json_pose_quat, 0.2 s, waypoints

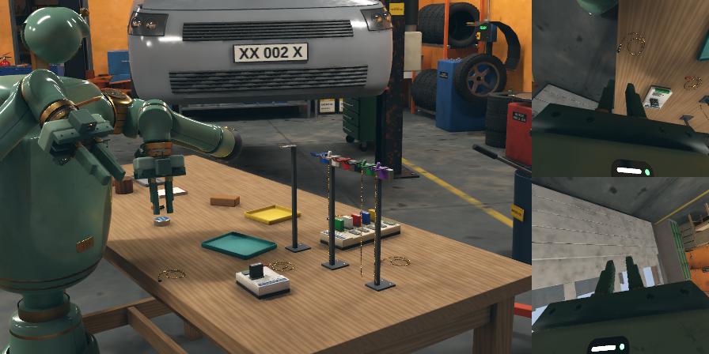R 513 -334 356, 80 -16 -57, 21 98 1, 20. L 335 63 173, 16 -18 -97, 64 77 -4, 20. Base. Camera 1199 -1178 595, -42 88 -23, 90 43 -2
{"right": {"position": [0.513, -0.334, 0.356], "rotation": [0.461, 0.095, 0.881, -0.043], "gripper": 0.020}, "left": {"position": [0.335, 0.063, 0.173], "rotation": [0.109, 0.336, 0.934, -0.059], "gripper": 0.020}, "base": [0.000, 0.000, 0.000]}

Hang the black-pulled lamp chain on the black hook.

{"left": {"position": [0.333, 0.061, 0.156], "rotation": [0.109, 0.340, 0.932, -0.060]}}
